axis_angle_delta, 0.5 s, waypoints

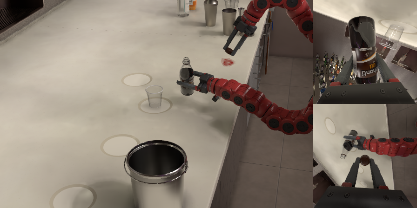R 506 397 294, 28 40 -87, -85 -32 -42, 30. L 692 510 125, 89 45 2, -41 82 -41, 59. Camera -904 1439 1028, 78 -39 -49, -47 -88 -5

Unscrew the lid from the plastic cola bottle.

right position: 3.8 -1.7 -6.9; rotation: 0.11 0.39 -0.92 21.3; gripper: 0.0
left position: 5.8 1.0 -1.2; rotation: -0.94 -0.07 -0.32 19.4; gripper: 5.4
